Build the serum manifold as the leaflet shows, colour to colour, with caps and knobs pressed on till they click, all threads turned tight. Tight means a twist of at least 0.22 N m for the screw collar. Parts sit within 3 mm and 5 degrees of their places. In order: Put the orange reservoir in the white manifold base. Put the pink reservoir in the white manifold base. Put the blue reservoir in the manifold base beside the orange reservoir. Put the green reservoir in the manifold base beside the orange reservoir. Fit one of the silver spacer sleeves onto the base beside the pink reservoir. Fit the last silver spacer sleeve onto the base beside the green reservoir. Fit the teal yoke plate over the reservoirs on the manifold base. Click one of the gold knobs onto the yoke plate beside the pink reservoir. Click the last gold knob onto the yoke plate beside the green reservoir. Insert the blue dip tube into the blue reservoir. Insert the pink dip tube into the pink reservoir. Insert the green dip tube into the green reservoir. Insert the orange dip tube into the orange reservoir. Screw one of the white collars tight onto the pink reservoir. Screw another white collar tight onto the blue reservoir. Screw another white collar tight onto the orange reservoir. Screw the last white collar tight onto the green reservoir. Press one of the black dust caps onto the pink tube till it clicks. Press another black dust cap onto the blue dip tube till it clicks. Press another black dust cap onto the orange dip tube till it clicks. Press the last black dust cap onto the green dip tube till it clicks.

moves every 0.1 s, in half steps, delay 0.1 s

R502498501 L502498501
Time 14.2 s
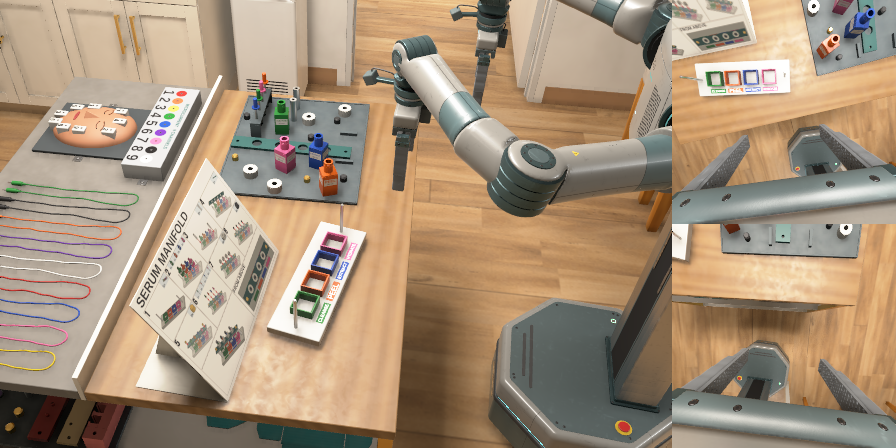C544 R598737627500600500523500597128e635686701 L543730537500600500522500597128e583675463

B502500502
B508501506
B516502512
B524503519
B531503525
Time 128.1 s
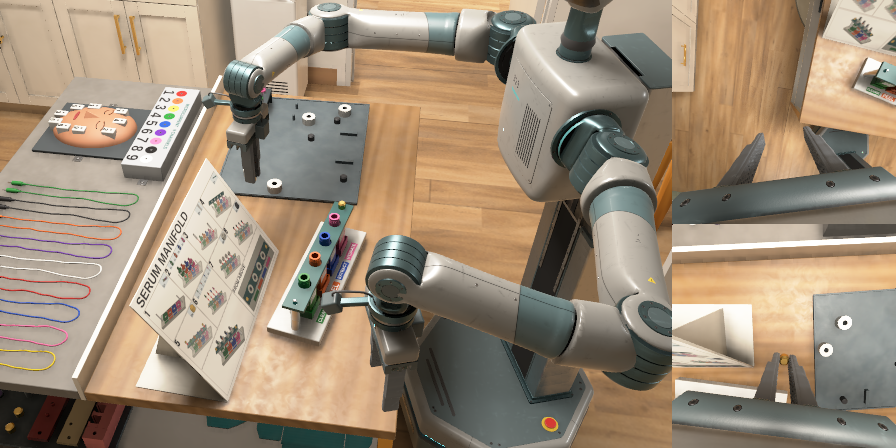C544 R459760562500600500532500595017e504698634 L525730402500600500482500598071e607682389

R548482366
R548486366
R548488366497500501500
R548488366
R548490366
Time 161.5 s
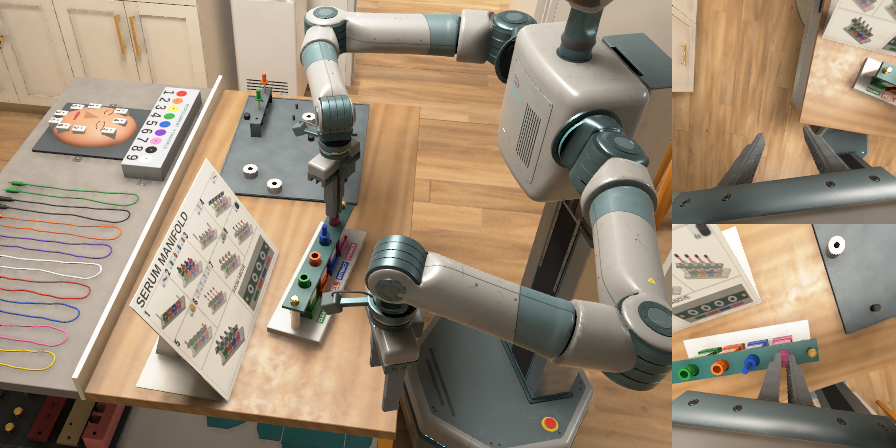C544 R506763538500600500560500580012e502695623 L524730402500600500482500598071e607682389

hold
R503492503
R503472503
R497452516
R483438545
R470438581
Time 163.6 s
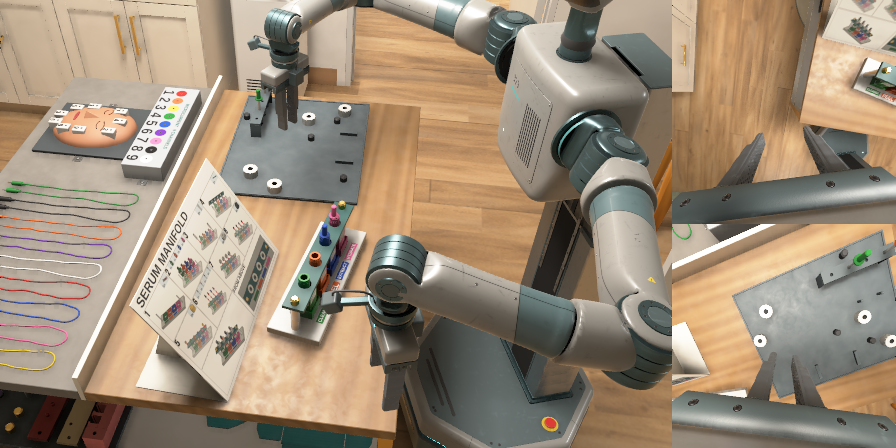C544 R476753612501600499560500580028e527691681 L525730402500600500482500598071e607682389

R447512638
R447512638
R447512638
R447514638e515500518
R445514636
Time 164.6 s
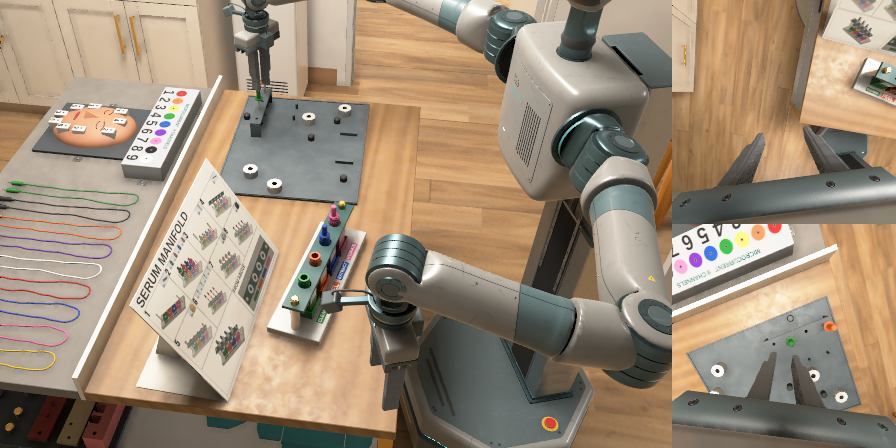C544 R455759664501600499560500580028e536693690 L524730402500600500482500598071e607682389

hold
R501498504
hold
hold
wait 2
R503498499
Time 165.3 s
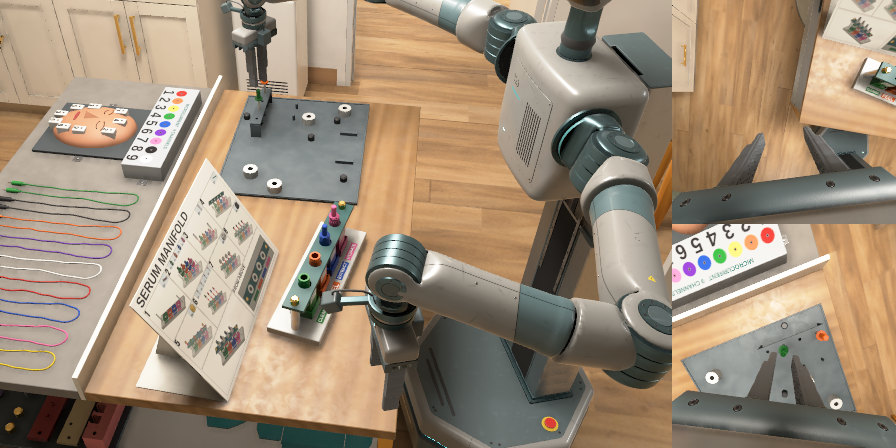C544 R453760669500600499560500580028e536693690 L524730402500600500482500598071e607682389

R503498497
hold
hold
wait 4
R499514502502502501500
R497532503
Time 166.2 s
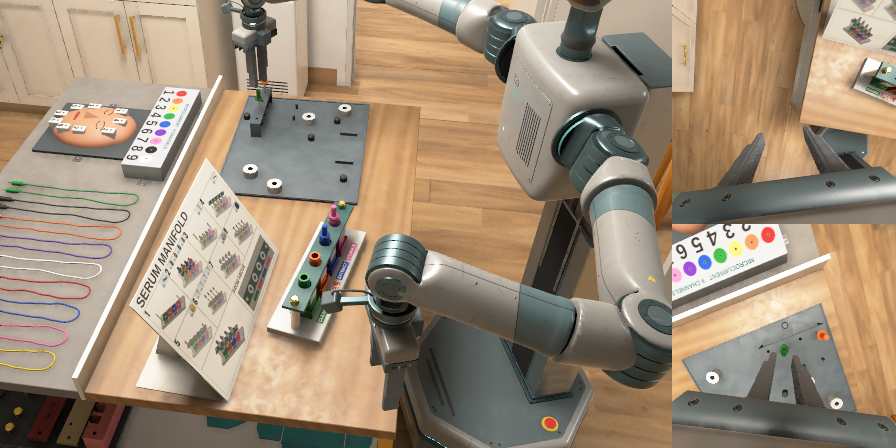C544 R453760668500600499560500580028e536693690 L524730402500600500482500598071e607682389

R497546503
R497550501
R500544500499500502500
R502538501
R504524501
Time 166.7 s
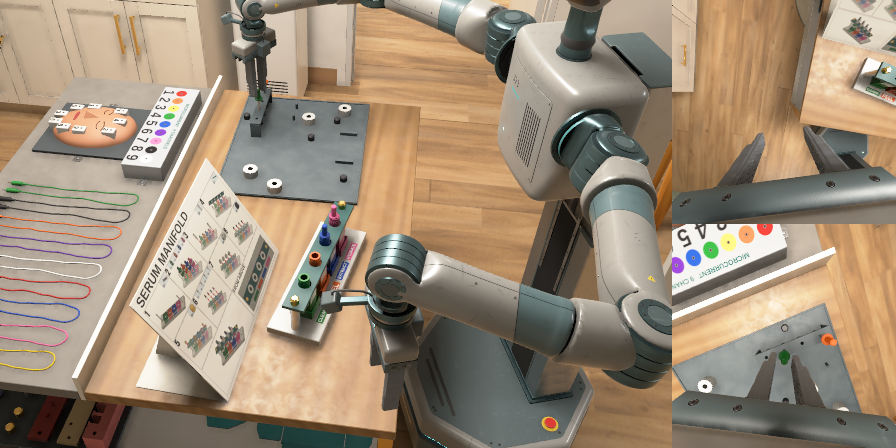C544 R453768668500600500561500579028e535696689 L524730402500600500482500598071e607682389

R504512501500500500481
R503502499
hold
R503496499
R502496501
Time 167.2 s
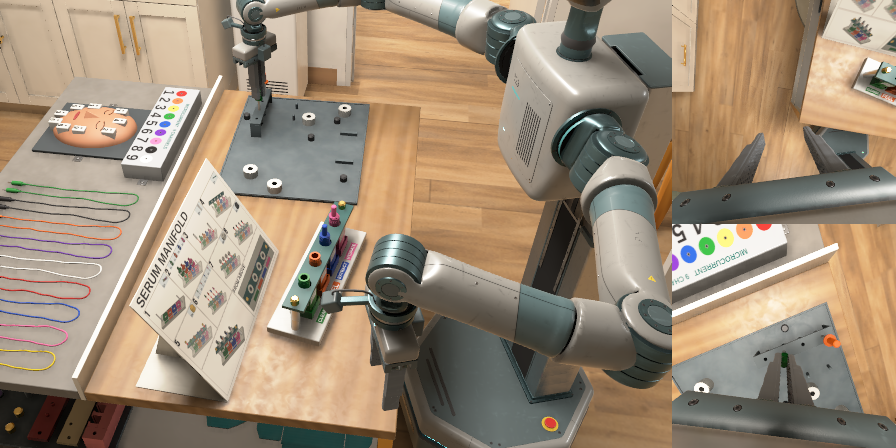C544 R453771668500600500561500579011e536697689 L524730402500600500482500598071e607682389

R502496501499500502497
hold
hold
R502498501500500500500
hold
hold
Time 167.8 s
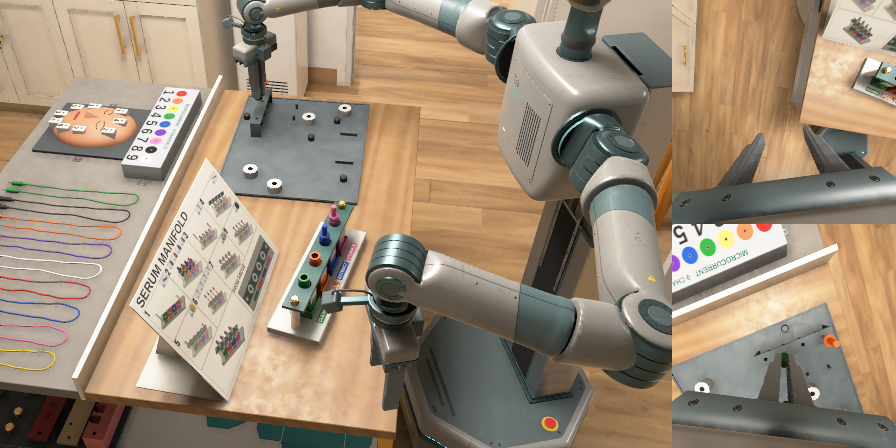C544 R453771669500600500561500579011e536697689 L525730402500600500482500598071e607682389

hold
R503478499
R503456499
R502428501
R503412499
R507406485
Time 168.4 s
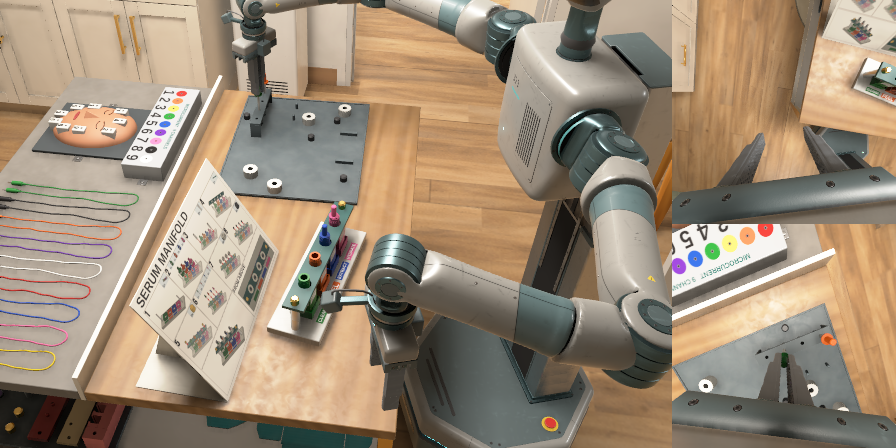C544 R453766668500600500561500580011e536696689 L524730402500600500482500598071e607682389

R512410464
R519426428e487470487 Le493498502
R526444395e481476481
R531462373e476480476
R534470362
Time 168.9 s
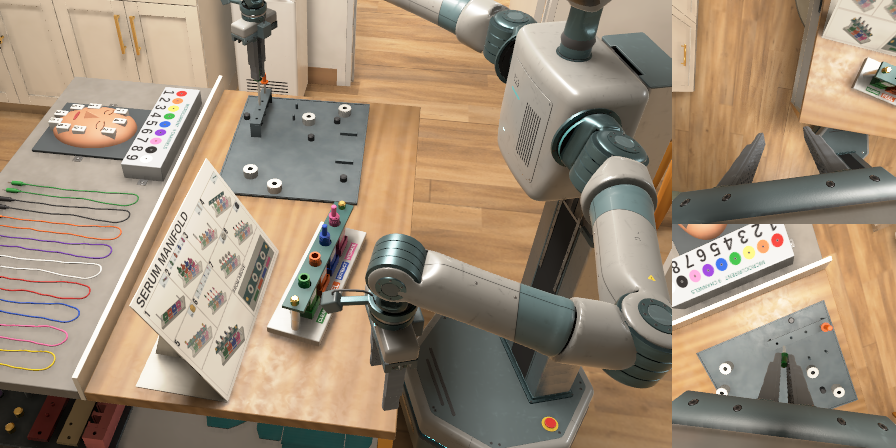C544 R455750660499600500561500579011e535690689 L525730402500600500482500598071e607682389

R534476357
R534478357
R534482356
R535482358
R536484356
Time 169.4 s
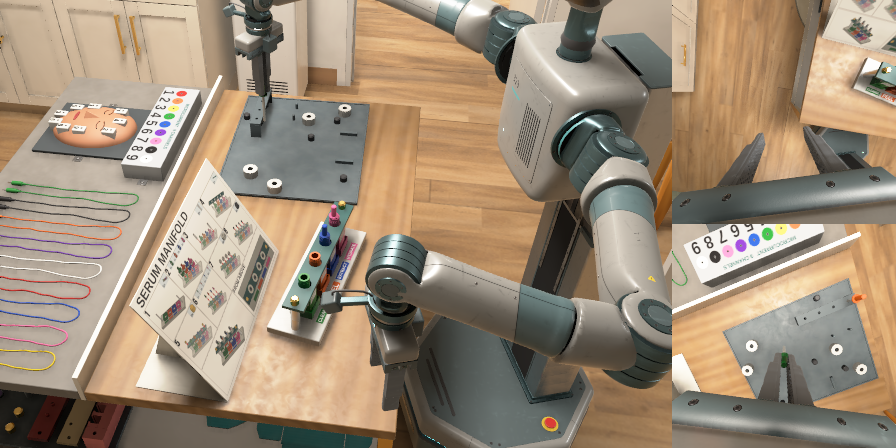C544 R460745632499600501561500579011e529687682 L524730402500600500482500598071e607682389

R536484356
R534486356e447490424
R534486357498498499500e447486418
R534486357
R535488358
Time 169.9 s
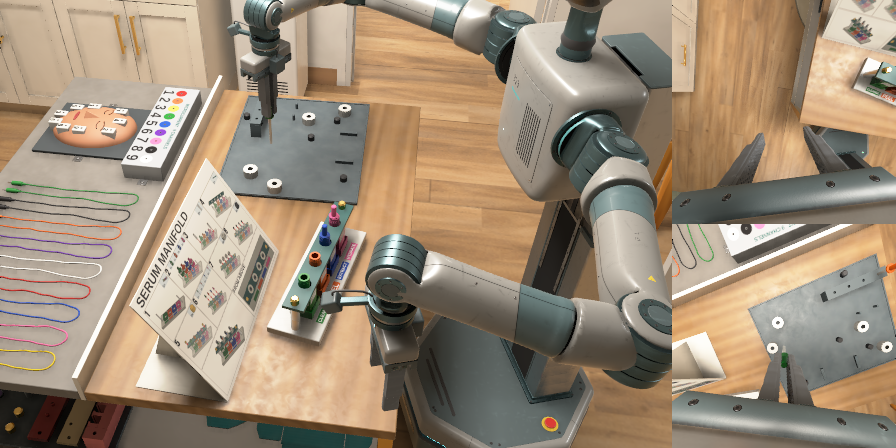C544 R466742603500600501561500580011e519685669 L524730402500600500482500598071e607681389

R535488358
R535488358
R534488357
R534490357
R534490357
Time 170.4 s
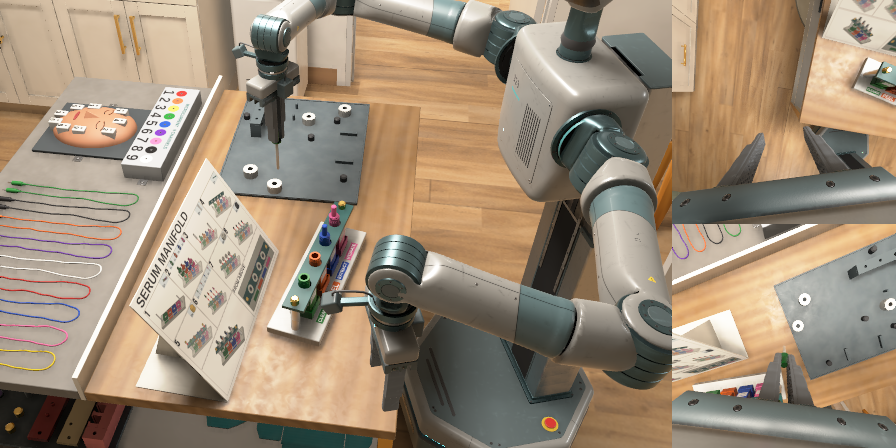C544 R473740574500600500560500580011e509683650 L525730402500600500482500598071e607682389

R535492358e470486379
R535492358
R535492360
R535492360
R535492358
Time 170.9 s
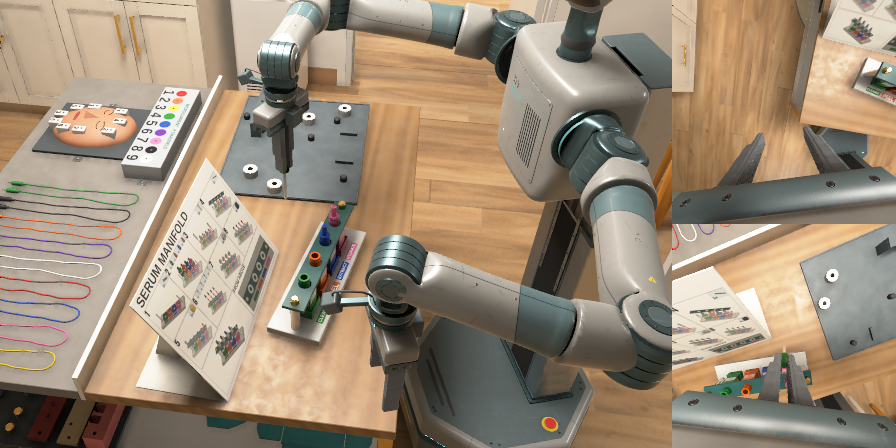C544 R479739545500600501560500580011e503681626 L525730402500600500482500598071e607681389

R535494358
R534494357
R534496357
R533496359
R534498364
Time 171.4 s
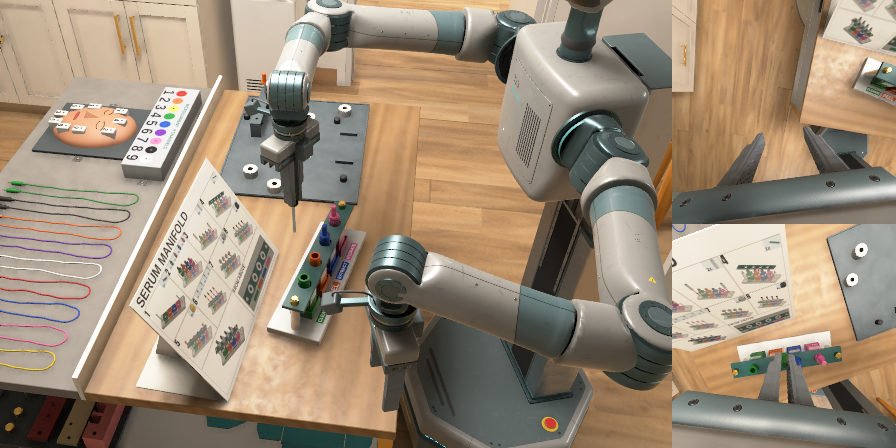C544 R485738517500600501560499580011e503679599 L525730402500600500482500598071e607681389

R532502374
R526504399
R519506428
R510504461
R506502483
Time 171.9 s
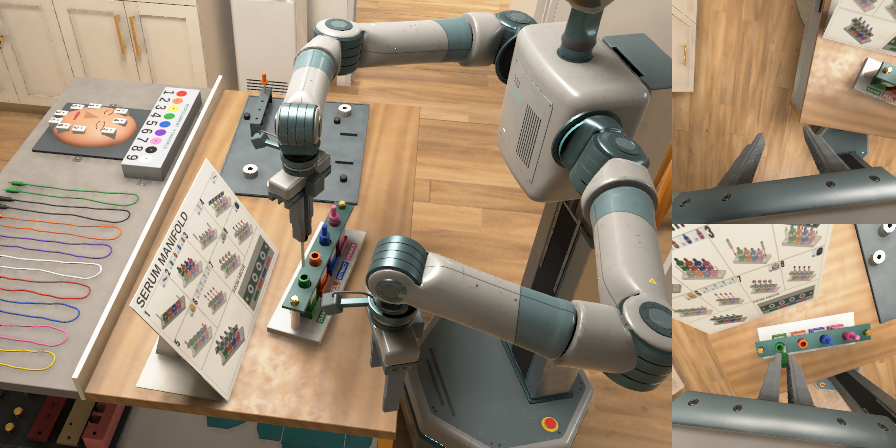C544 R490738493500600501560499580011e508679576 L525730402500600500482500598071e607681389

R503500497
hold
hold
hold
hold
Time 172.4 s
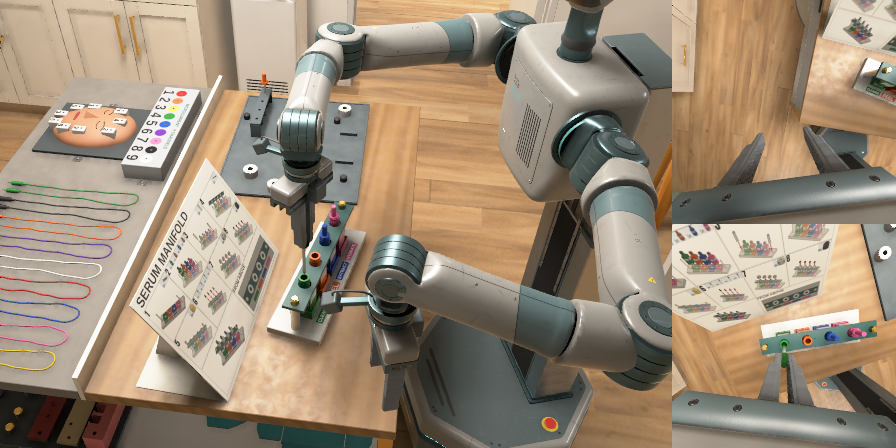C544 R490739490500600500560500580011e509679574 L524730402500600500482500598071e607681389

hold
R502498507
hold
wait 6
R501510503
R499524502
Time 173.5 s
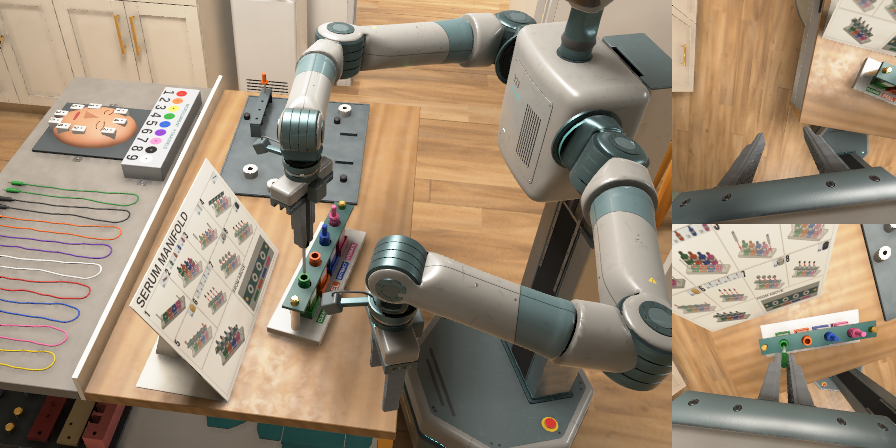C544 R490739491500600500560500580011e508680574 L525730402500600500482500598071e607681389

R499550502
R501570503
R503588503
R503594505
R501584504
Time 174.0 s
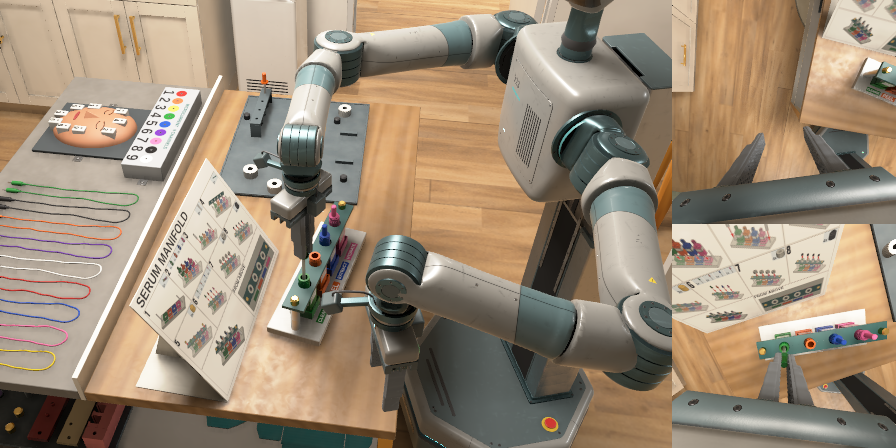C544 R490749491500600500560500580011e508685574 L525730402500600500482500598071e607681389

R501568503
R501546503498500499500
R503530503
R503516503
hold
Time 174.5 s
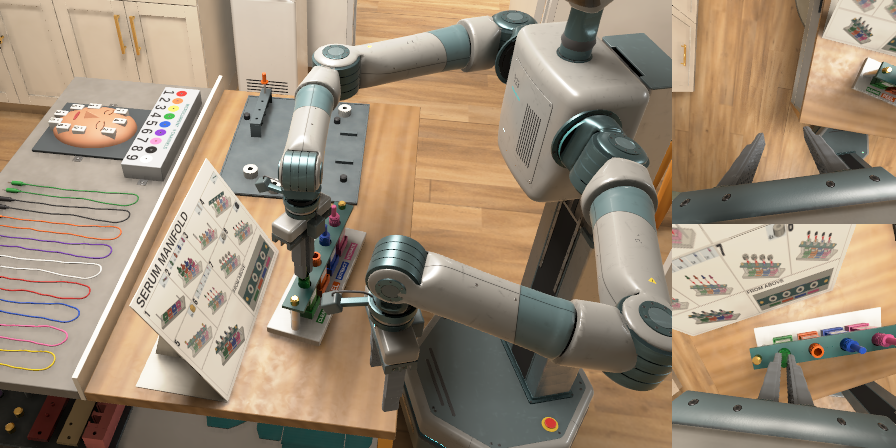C544 R490762491500600500560500580011e507693575 L525730402500600500482500598071e607681389

hold
hold
R501498503500500500511
hold
hold
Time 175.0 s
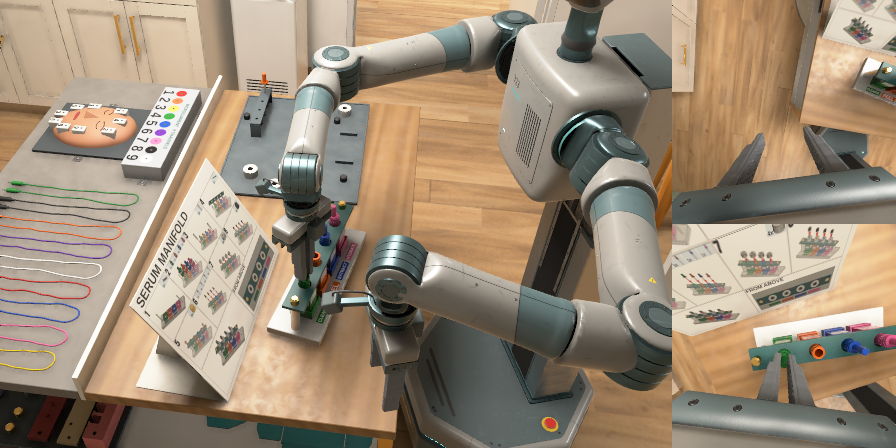C544 R490763491500600500560500580022e507694575 L525730402500600500482500598071e607681389

hold
R503494503
R503476503
R501454509
R495432536
R489424572
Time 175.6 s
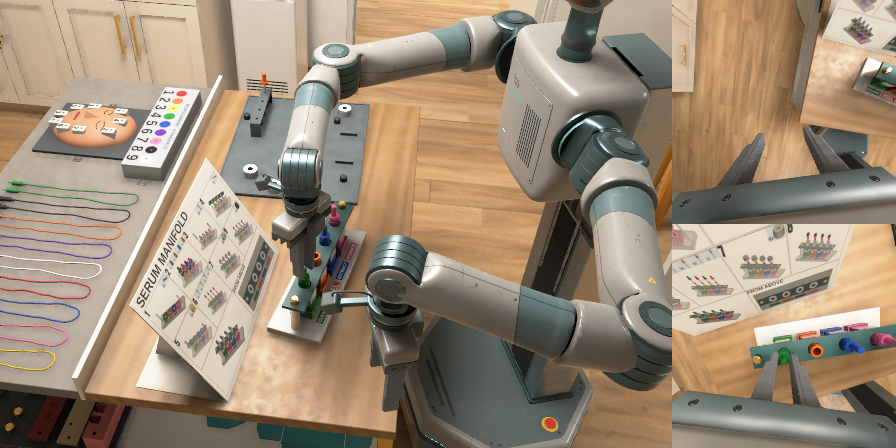C544 R490760491500600500560500580022e507692575 L524730402500600500482500598071e607681389

R484432608500502500500
R478448632
R478468644
R475480648501502498500
R477488650
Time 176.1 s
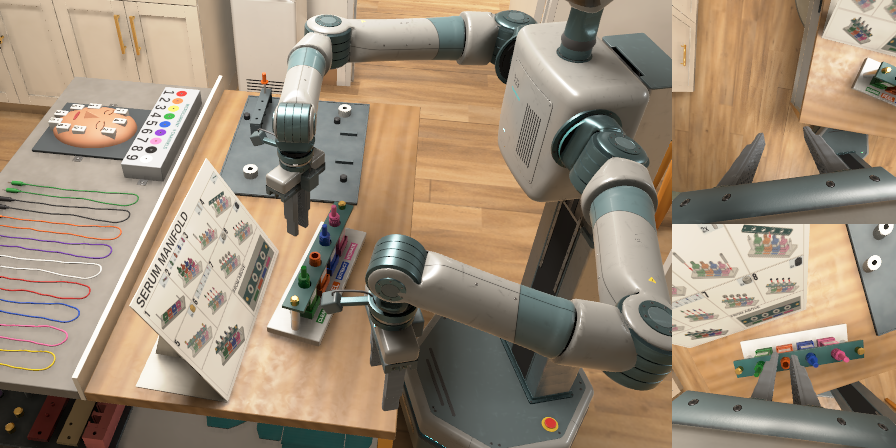C544 R486749513500600499561501580022e503686594 L524730402500600500482500598071e607681389

R477492650503502499506
R476494652502502501500
R476498652
R476500652500504500500
R476502652
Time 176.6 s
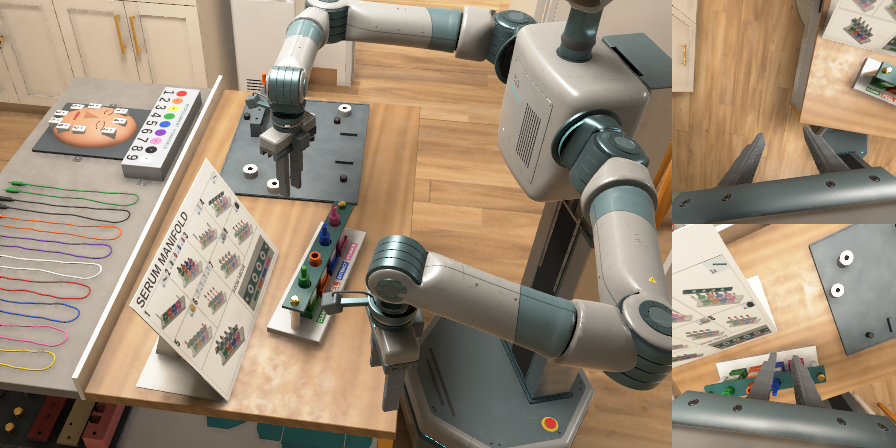C544 R481748542500600499562501579028e502686622 L525730402500600500482500598071e607681389

R477502650
R477504650503502499500e535502621
R477504650
R476506652503502499500
R476506652500502500500
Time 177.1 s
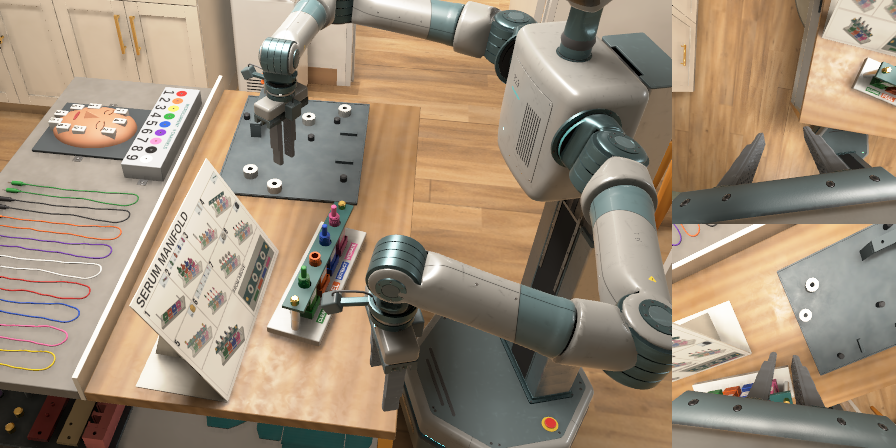C544 R476749572500600500563500578028e508687648 L525730402500600500482500598071e607681389

R476508652500502500500
R474508651500504500500
R475508649
R477510650
R477512650502502501500e554504574
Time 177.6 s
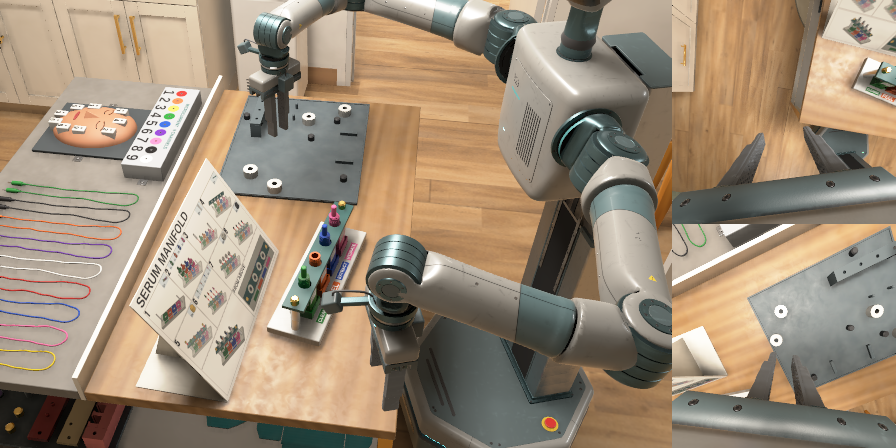C544 R471751601500600499564500576028e519689669 L525730402500600500482500598071e607681389

R477512650e555500570
R477510650502502501500
R477510650
R477512650500504500500
R475514649
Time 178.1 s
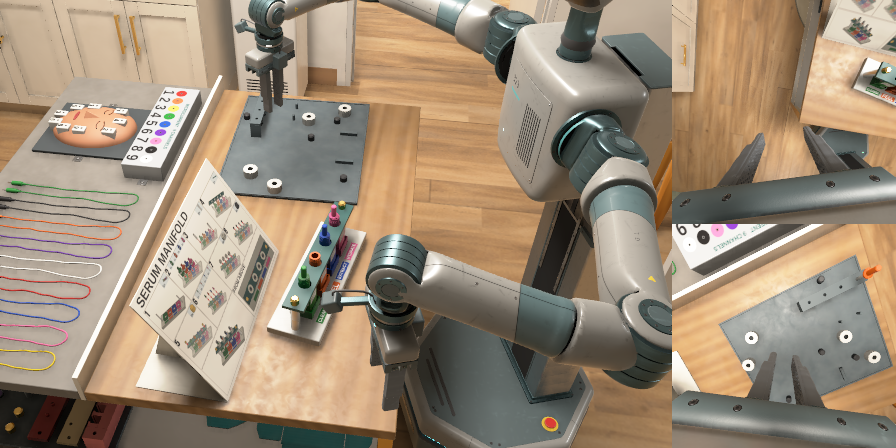C544 R466753631500600500565500576028e531690684 L525730402500600500482500598071e607682389

R475514649
R475514649501502503500
R477512650
R477512648501502503500
R477514648502502501500e514502515
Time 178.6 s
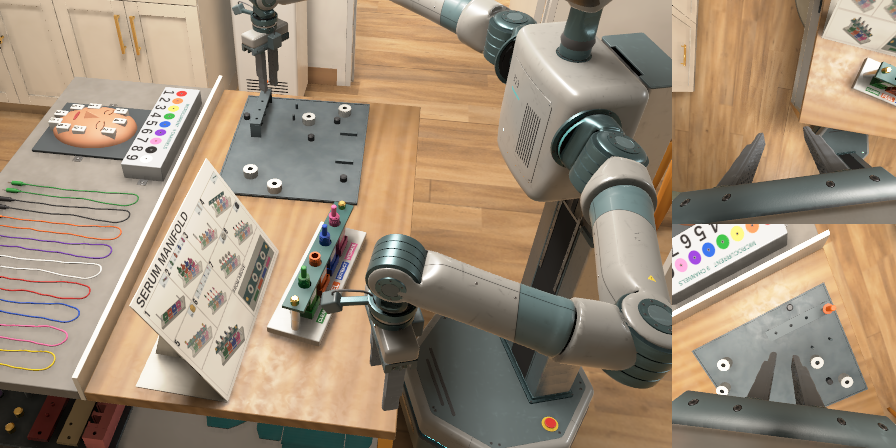C544 R461756660500600499567500575028e539692693 L524730402500600500482500598071e607682389

R477514644502504501500e504502506
R477514636e498500499
R484510608
R489506579
R494502544
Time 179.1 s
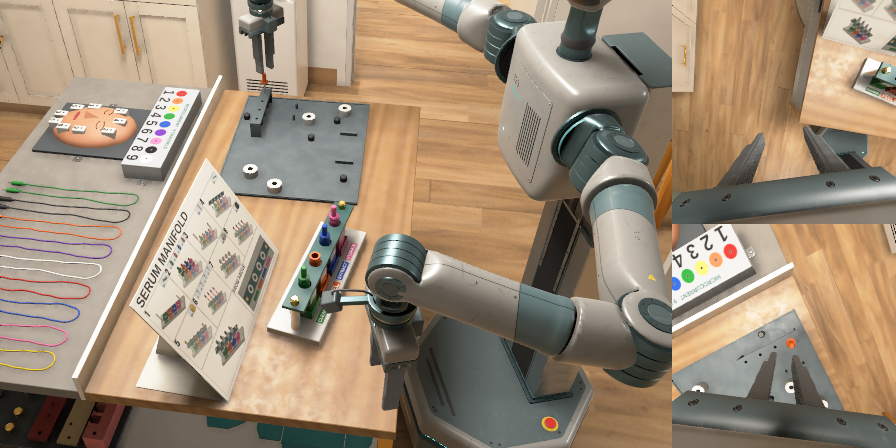C544 R457759687500600499568500573028e542692695 L524730402500600500482500598071e607681389

hold
hold
hold
R502498501
hold
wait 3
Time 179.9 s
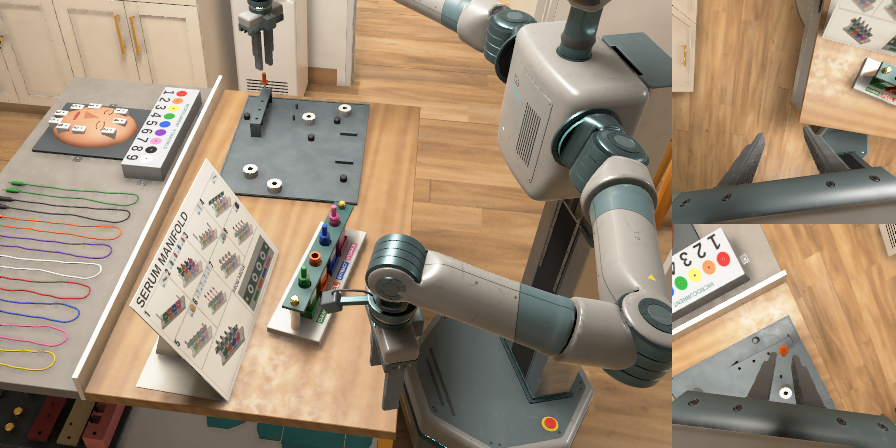C544 R456759691500600500568500573028e541692694 L524730402500600500482500598071e607681389

hold
hold
R503498499
R503498497
hold
R503498497
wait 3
R499514502
R499532504
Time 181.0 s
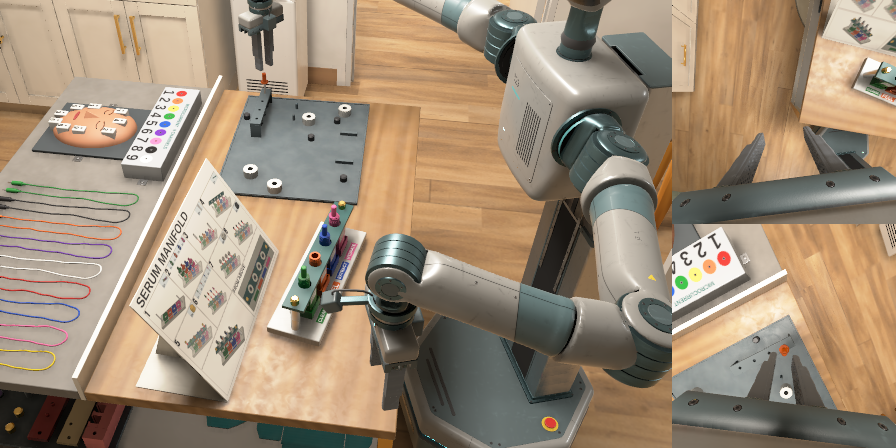C544 R456759690500600500568500573028e542692694 L524730402500600500482500598071e607681389

R499546504
R499552502
R500546500
R502538501
hold
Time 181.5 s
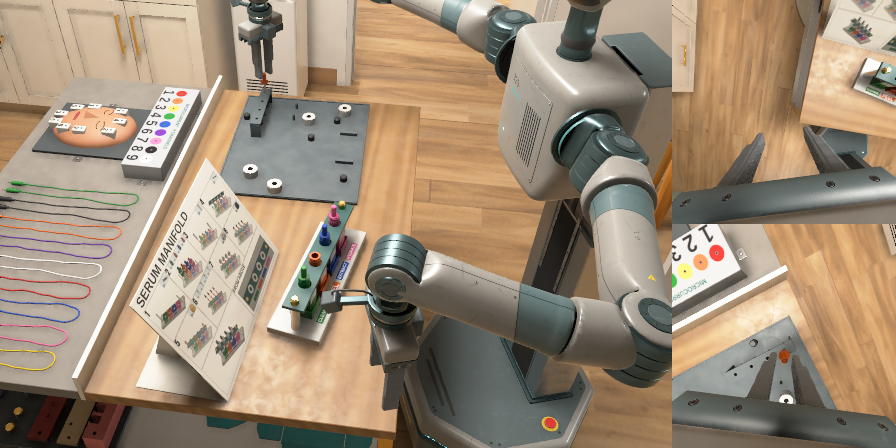C544 R455767691500600500568500573028e541695694 L524730402500600500482500598071e607681389

R503510499500502500481
hold
R503498499
hold
hold
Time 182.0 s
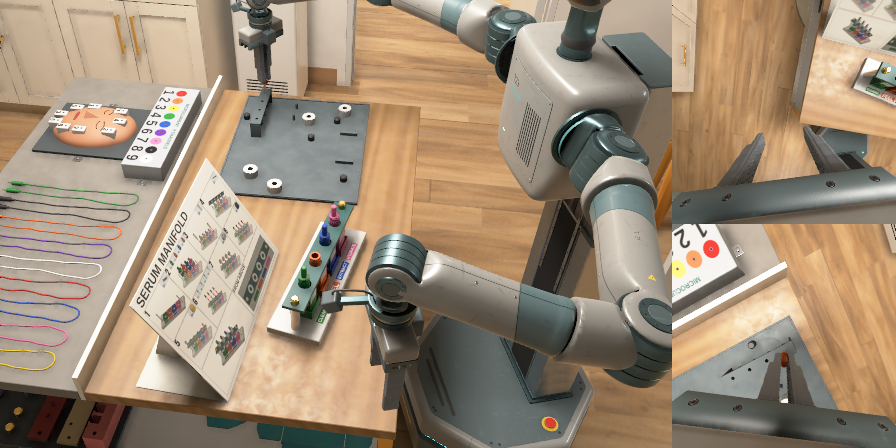C544 R455771691500600500568500573011e540697693 L524730402500600500482500598071e607681389

R502498501499500502497
hold
hold
R503498499500500500500
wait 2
R502476501
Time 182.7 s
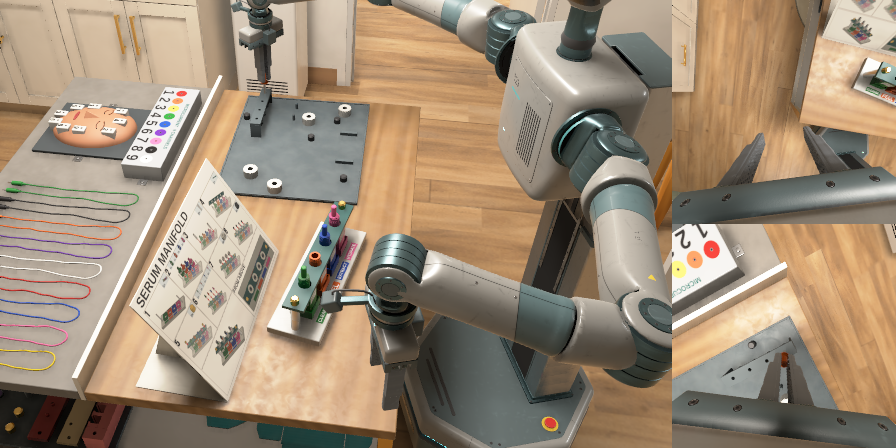C544 R455771691500600500568500573011e541697694 L524730402500600500482500598071e607681389

R504454501
R502426501
R503408497
R507404479
R512408456
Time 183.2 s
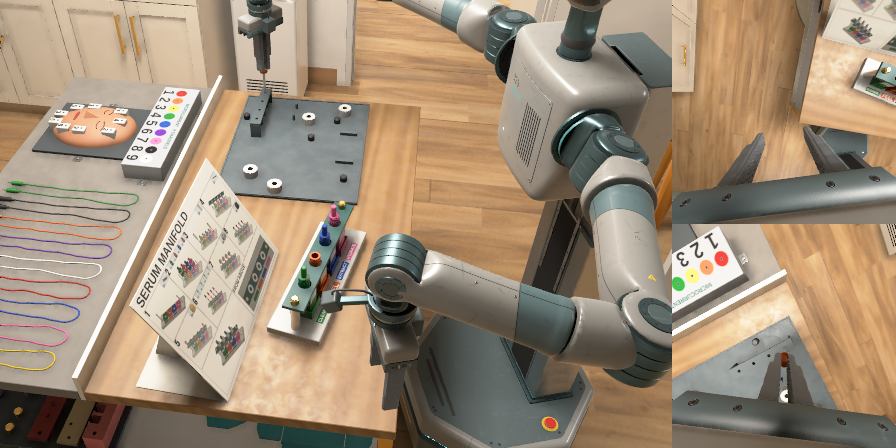C544 R455760691500600500568500573011e541694694 L524730402500600500482500598071e607681389

R522428419
R528446387e499478497
R533462366
R536470356
R537476352
